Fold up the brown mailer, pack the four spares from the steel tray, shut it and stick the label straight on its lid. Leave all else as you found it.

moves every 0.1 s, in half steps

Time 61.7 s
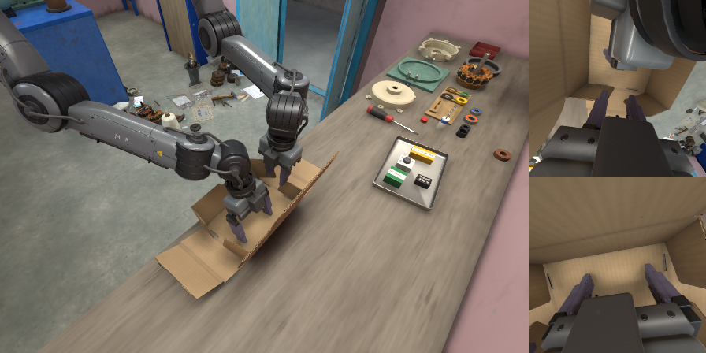C550 R502653339522596482438500422094e404575361 L515637367496600504422495562035e475574439

hold
hold
hold
hold
hold
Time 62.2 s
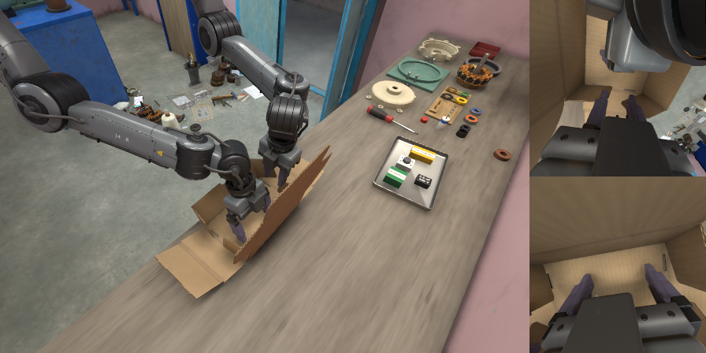C550 R502653339522596482437500422094e404575361 L514638367495600505422493562035e476574438

L501514504
L501506504503500503523
L504500510
L505496514503500506540
L504492516504500507540
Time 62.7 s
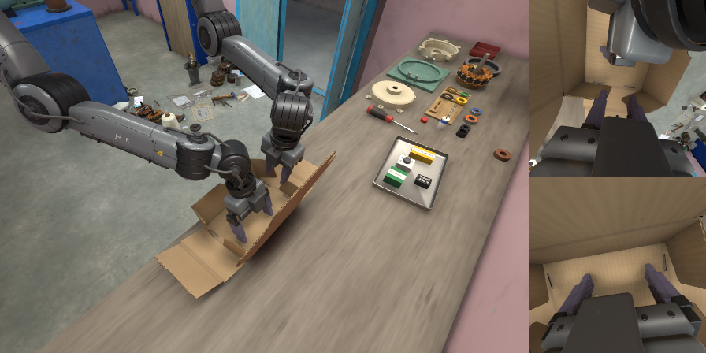C550 R502653339522596482437500422094e404575361 L516636368493600506422491562043e475574437

L504488513504500504540
L508490509503500503540
L511494503501500501529
L521502491499500499500
L530510479496500496500
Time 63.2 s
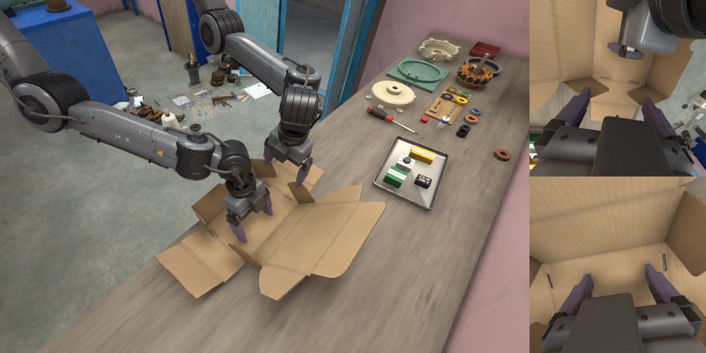C550 R502653339522596482437500422094e404575361 L521632367494600505422492563094e477571435

L537514473493498493500
L539514471492498488500
L547506466486500483500
L550496460481500477500
L535494475488500484500
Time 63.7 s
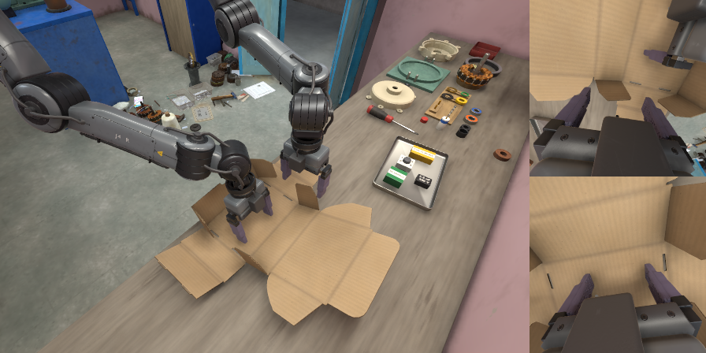C550 R502653339522596482437500422094e404575361 L533632357510599493422512562094e488566437

L510500493494500494500
L500502500
hold
hold
hold
L500516508
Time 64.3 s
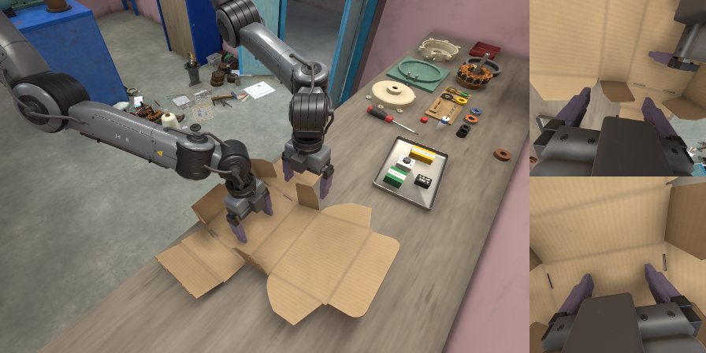C550 R502653339522596482437500422094e404575361 L534632356511599492422513562094e488566437

L500532511501500501500
L500538514
L498534513
L490522515
L481504518503502503500
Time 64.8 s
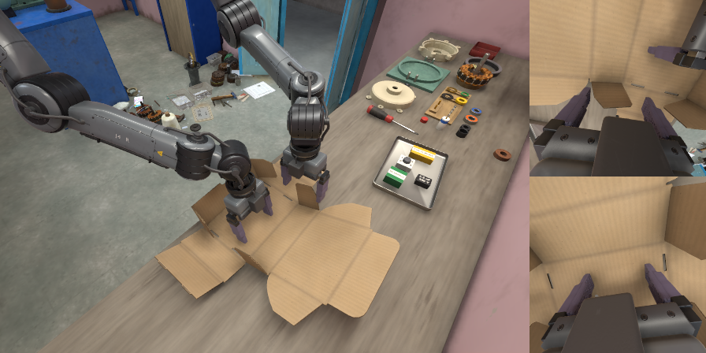C550 R502653339522596482437500422094e404575361 L532640359510599493422512562094e489567439

L478488521508500512500
L477480522515500519500
L471478525515500519500
L467482529514500517500
L461490532512500513500e469514491
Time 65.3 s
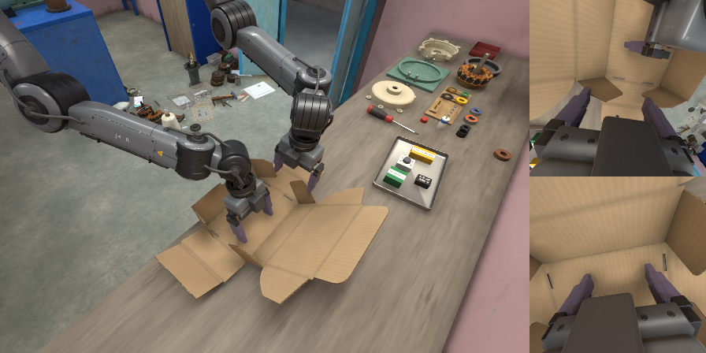C550 R502653339522596482437500422094e404575361 L526634365495600504422494562094e485567435

Re503498494 L460494533510500510500
L458502534507500507500
L461508534507500507500
L460514536510500510500
L462518536510500510500
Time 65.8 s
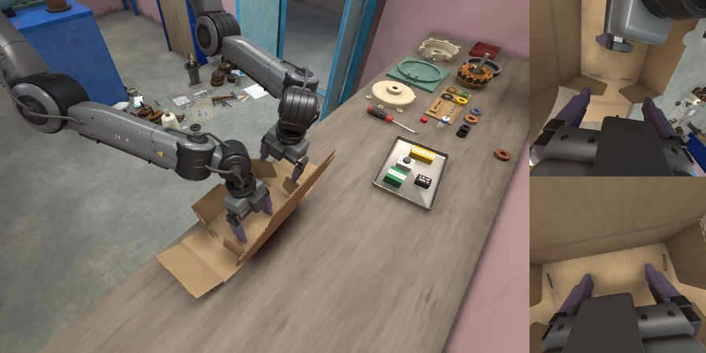C550 R502653339522596482437500422094e404575360 L516634373488599510423484562094e475573436

L475522523500500500500
L490520512490500487500
L501514501488500484500
L509508495490500487500
L509510492490500490500
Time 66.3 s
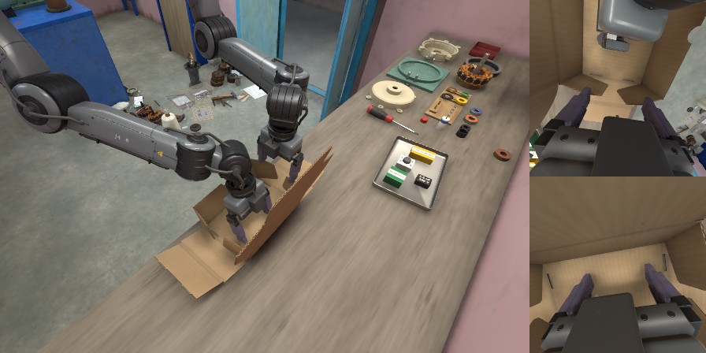C550 R502653339522596482437500422094e404575360 L516636373499600502422498562094e471578442

L509512492492500491460
L500516494496500496460
L489520494500500500460
L483524491503500506460
L482526490507500510500
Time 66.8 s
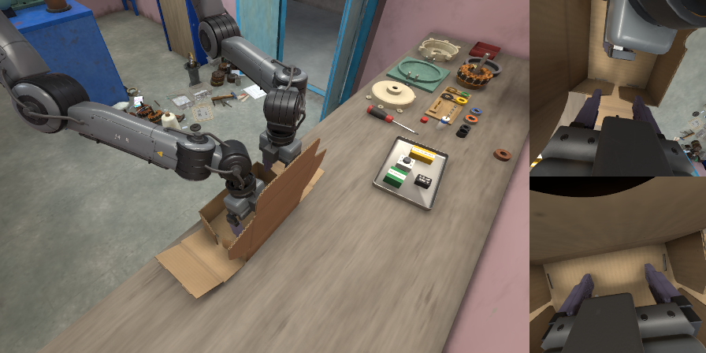C550 R502653339522596482437500422094e404575360 L516637369500600500422500562051e474578443

L485524490510502513500
L486520491508502512500
L487520498507500507500
L491520505504500504500
hold
hold
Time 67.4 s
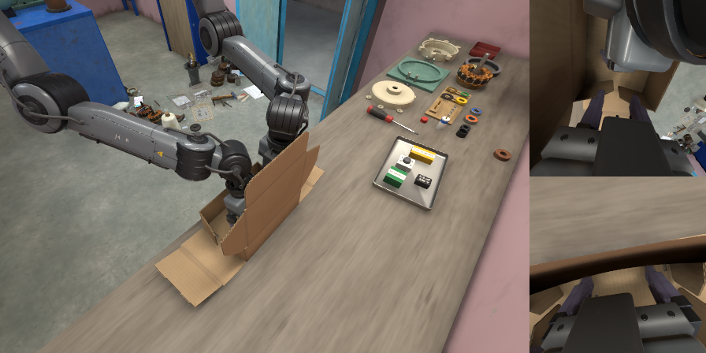C550 R502653339522596482437500422094e404575360 L514638367495600504422494562046e476574438

R490476501500498500484 L493520507501500501503
R487428493499500499467 L493520507501500501506
R489394477499500496500 L493520507501500501500
R481396466500500494460 L493520507501500501508
R456426445502500493460 L491520508500500500500
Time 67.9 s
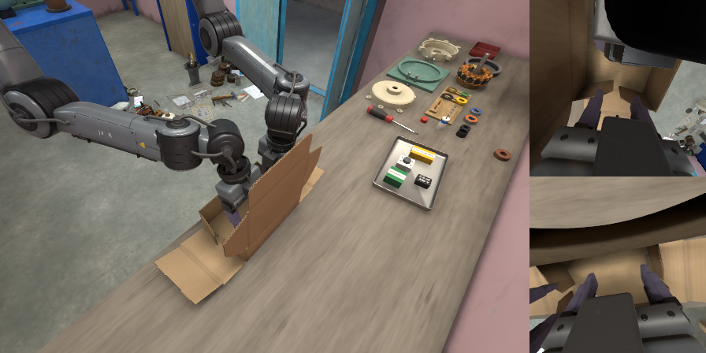C550 R499635335525595482438502422071e398578360 L514637367497600503422496562053e476575439

R434458422506500492460
R423476411509502489465 L494524508501500501500
R423486411509502489464
R421494409510500488500e482506501
R423500411513500488486
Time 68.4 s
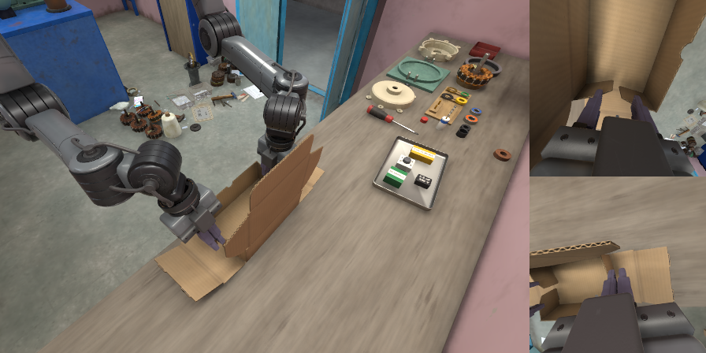C550 R480627311535593489438514423003e389583362 L514637367498600502422497563053e475575439

R427512412517500486500
R434522416520500483500
R441540424520500483500
R455562438520500483500
R477582467519502485500
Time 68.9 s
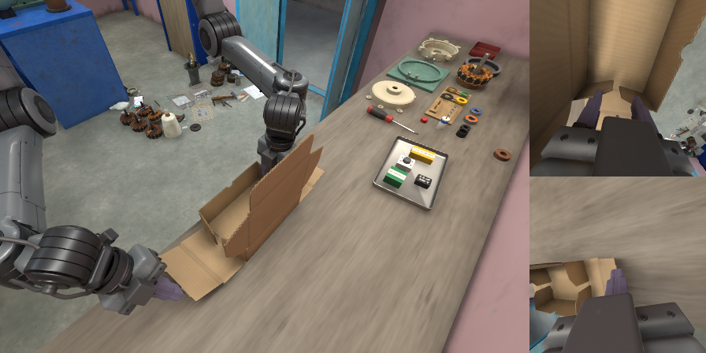C550 R464636289549587507442538427000e389578351 L514637367498600502422497562053e475575439

R496590496514502489500
R516564526507502493500
R532522542502502493521
R530482540502502496500
R521454530503502497540
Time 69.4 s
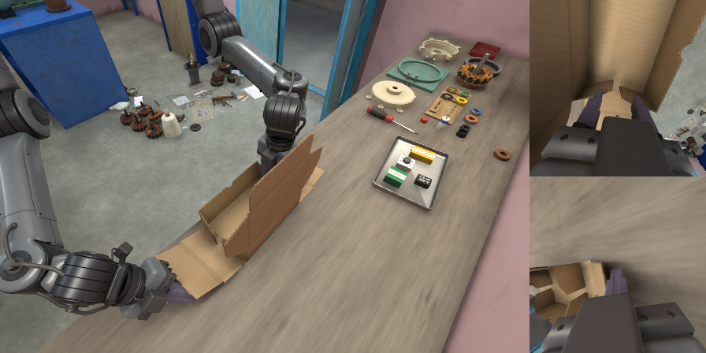C550 R469647294556582512445548432000e389578351 L514637367498600502422497563053e475575439

R516446526500504489540
R516452529498508483540
R518464533495512480540
R522470534495512477529
R522482537499512479500
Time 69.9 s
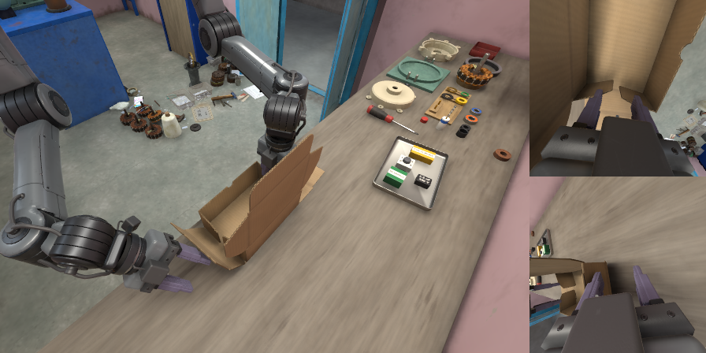C550 R474634302569573505447554435062e389584365 L514637367498600502422497563053e475575439

R523490536503510480500
R515496524503506486500
hold
hold
hold
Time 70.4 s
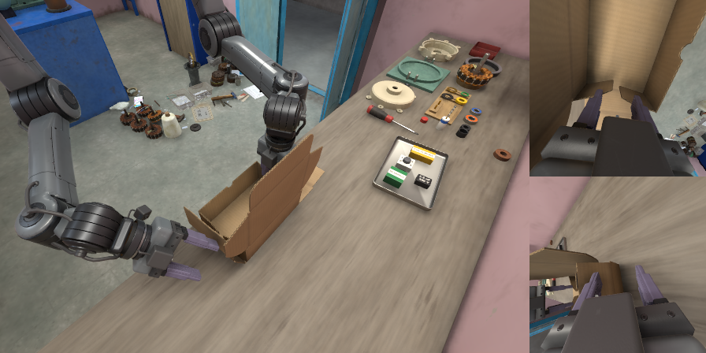C550 R478632306576565502450560438062e389586372 L514637367498600502422497563053e475575439

hold
R500502503
R500504506
hold
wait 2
R515512524510500493512 L494524511500500500500
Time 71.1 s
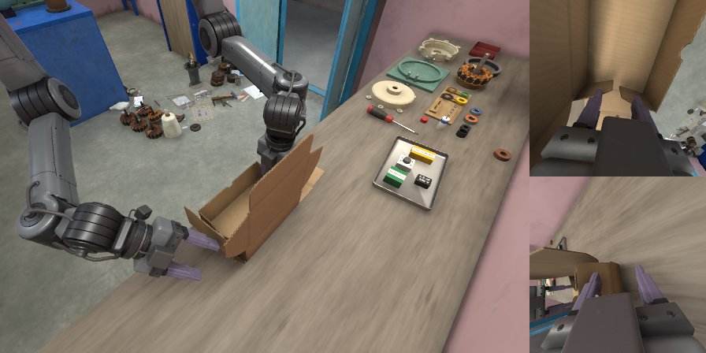C550 R478633307576565503450561439062e389586373 L514637367498600502422497563053e475575439

R533518546519500485500 L494524511497500497500
R540516556 L494524511496500496500
R537514553500500500494 L493524513497500497500
R531510547488500511500
R526506542480500517478
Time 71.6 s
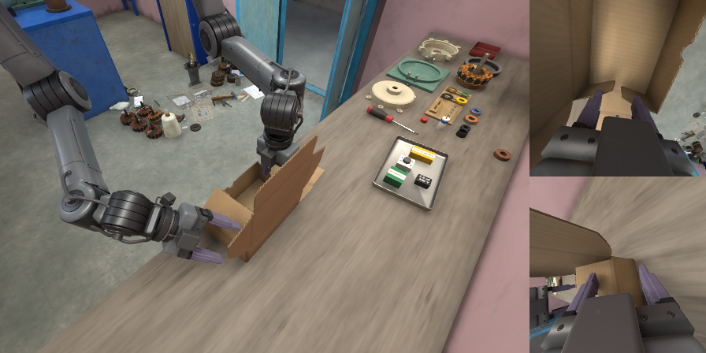C550 R489635319577563504451563440067e391586379 L515637366501600499422502563053e475577442

R519508534475498521500
R512510524473500523487 L491524511500500500500
R504512516471500525500
R500512511471500525495 L490524512
R497516508471500525500
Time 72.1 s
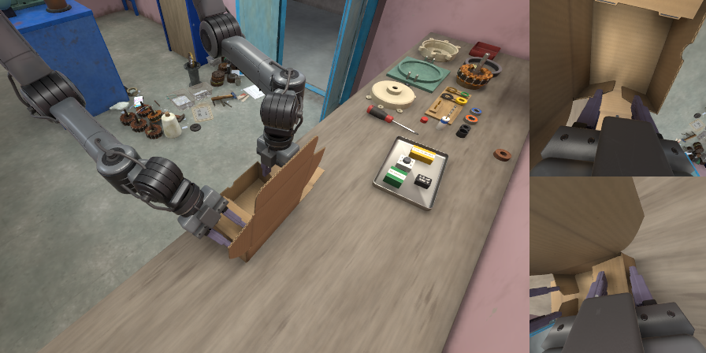C550 R492637323562577485441534427042e385588384 L515637366502600498422502563053e475577442

R497520508473500523495
R496530507473500523500
R496542507473500523500
R494554503475500523500
R492556497477500522500
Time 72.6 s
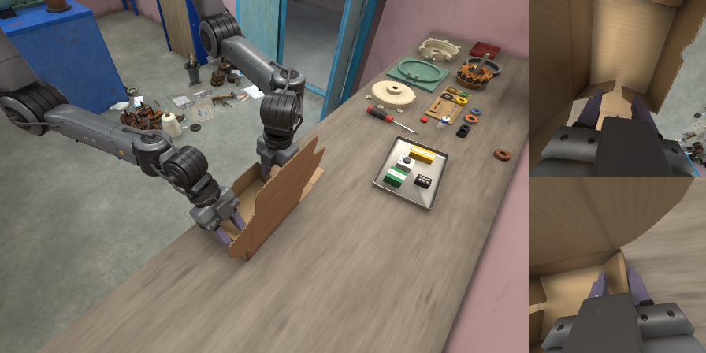C550 R492645323545582464437501422038e382588373 L515637366502600498422502563053e475577442

R490538498484500515500
R492518500
hold
hold
R489502494500498500490
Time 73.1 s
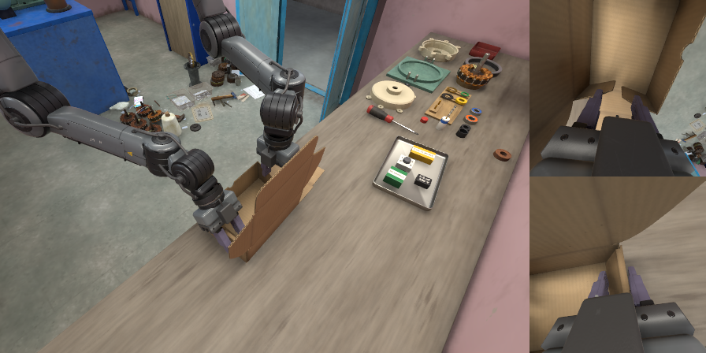C550 R492648322542582461437495422037e384587370 L515637366502600498422502563053e475577442

R483500488500498500490
R485500490500500500472
hold
hold
hold
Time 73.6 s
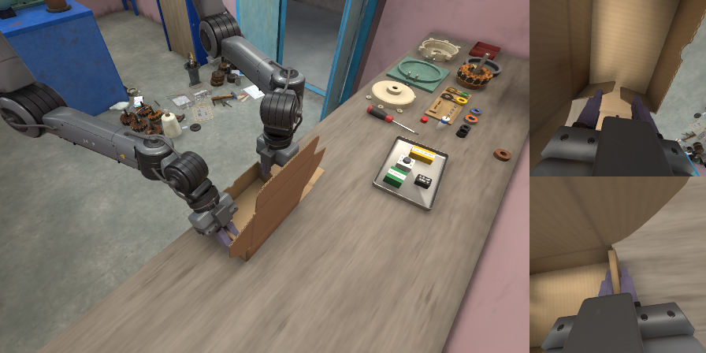C550 R490648321544582463438497421014e382587371 L514637367502600498422502563053e475577443

hold
hold
R496504501497500503496
R496504501497500503505
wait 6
R496510501497500503509
R496518501
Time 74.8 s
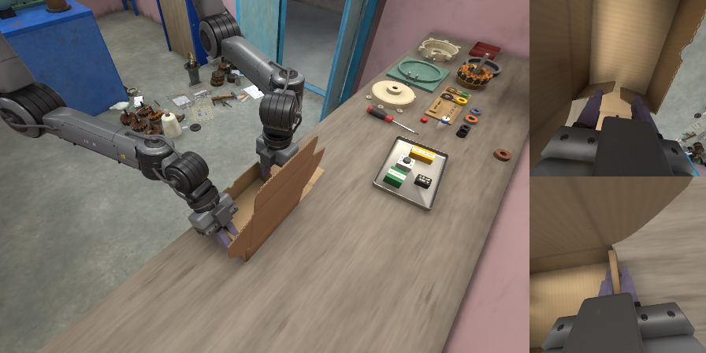C550 R490648321543582462438496421014e382587370 L514637367502600498422503563053e475577443

R496528501
R496536501
R494544503
R494540503497500503510
R494538503497500500505
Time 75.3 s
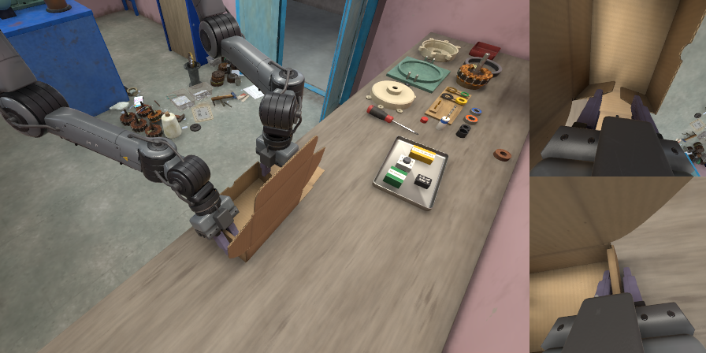C550 R490651320542582462438496422025e383587370 L514638367502600498422503563053e475577443

R494536503497500500500
hold
hold
hold
hold
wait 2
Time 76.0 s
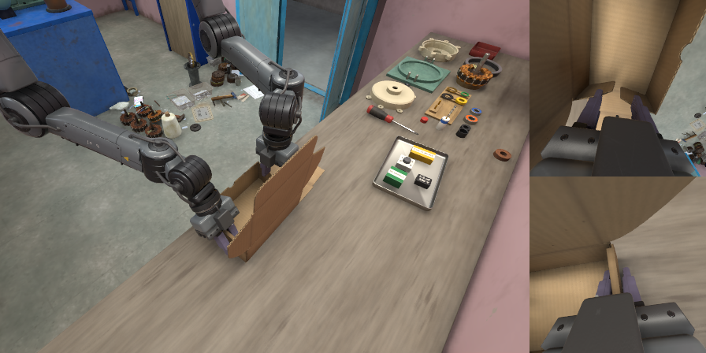C550 R490651321541584463438496422020e384586370 L514638367502600498422503563053e475577443

R499524501494500494496 L493502510501500501504
R499516501 L493482513500498500497
L500466520492492491500
R499516501494500497496 L511458529485486484500
L519464540483478483496
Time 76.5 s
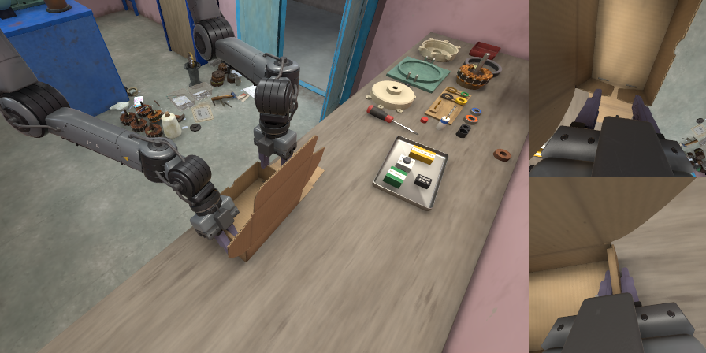C550 R490651321541583463438496422015e384587370 L515631371508599493419510558057e469581447

L527474543486468488500
L538490549492458497496
R496518501494500497496 L547502552494448506500
L550510552496444510500
L548514551497444511496
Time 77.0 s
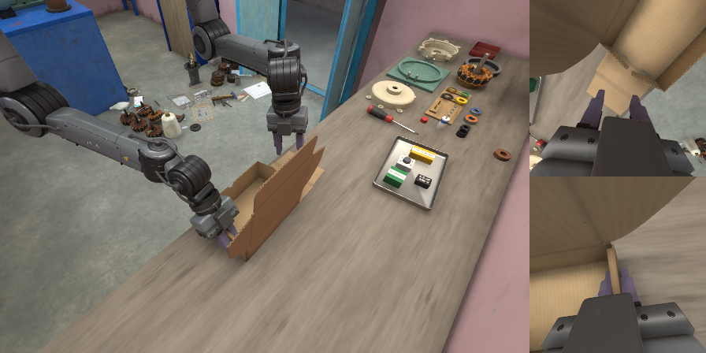C550 R490651321541583463438496422015e384587370 L526628383513599490403515519046e466585456

L547520544500446511496
L549524536501446510500
L550528529503446509500
L550532524503444509496
L550534521503444509500
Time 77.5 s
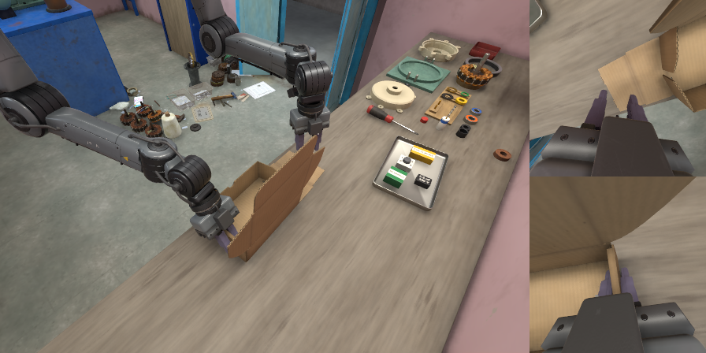C550 R490651321541583463438496422015e384587370 L540635392507600496406506467039e473583457

L549538520504446510496
L546542519503448509500
L539544515501452507496
R496518501 L527554511501458504500
L517558503501466501496
